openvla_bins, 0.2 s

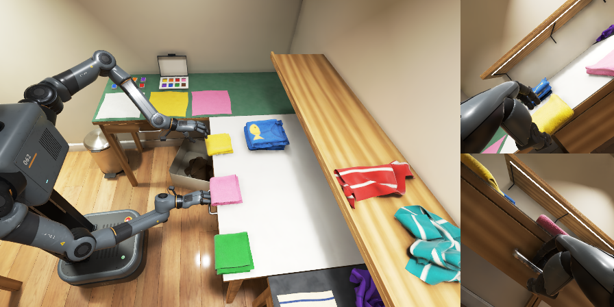R -107 236 1110, 67 40 63, 73 -50 -46, 30, tips 17 24 123, 26 70 125, 6 70 124, -15 70 121. L -160 -80 1156, 47 52 71, -88 36 32, 60, tips 17 -8 124, 27 -85 124, 6 -85 124, -16 -85 121. Base. Camera 1721, 5 -64 -77

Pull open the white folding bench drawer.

128 128 128 128 128 128 56 128 130 128 128 126 128 128 126 128 128 126 128 128 128 128 128 128 128 159 128 128 128 128 128 128 128 128 128 128 128 128 128 128 128
